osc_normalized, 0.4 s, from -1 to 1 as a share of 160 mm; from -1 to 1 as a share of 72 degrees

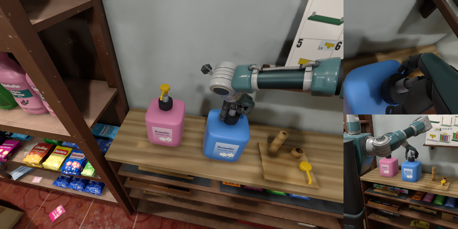R 581 -220 209, 1 1 -100, 49 -87 0, 70, tips 15 4 125, 23 89 125, 6 89 125, -10 40 64, -22 40 57. Base. Camera 136 -3 651, 71 1 -71, 1 -100 0

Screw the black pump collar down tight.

[0.002, -0.007, -0.008, -0.004, 0.007, 0.624, -0.45, 0.000, 0.000, 0.000, 0.000, 0.000, 0.000, 0.000, 0.000, 0.000, 0.000, -0.001, 0.007, 0.000, 0.000, 0.000, 0.000, 0.000, 0.000]
